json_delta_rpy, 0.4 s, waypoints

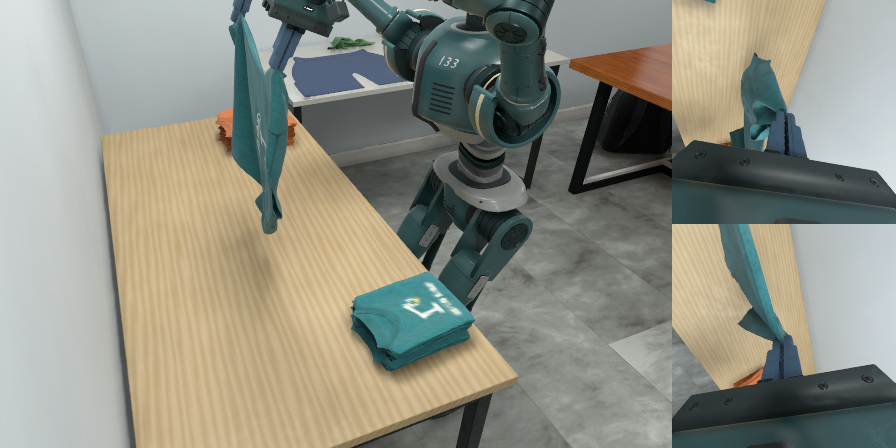R 529 -157 1329, 42 0 -91, 91 0 42, 3. L 527 163 1328, 42 -16 -90, 91 7 41, 2. Base. Camera 751 1043 1619, -29 -77 -57, -94 35 0

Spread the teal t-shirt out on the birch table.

{"right": {"position": {"x": -0.9, "y": -0.1, "z": 0.0}, "rotation": {"roll": 0.2, "pitch": 0.2, "yaw": 0.2}, "grip": 0.01}, "left": {"position": {"x": -1.2, "y": -0.8, "z": 1.2}, "rotation": {"roll": 0.1, "pitch": 0.0, "yaw": 0.0}, "grip": 0.00}, "base": {"forward": -25.9, "left": -58.9, "turn_left": 0.0}}
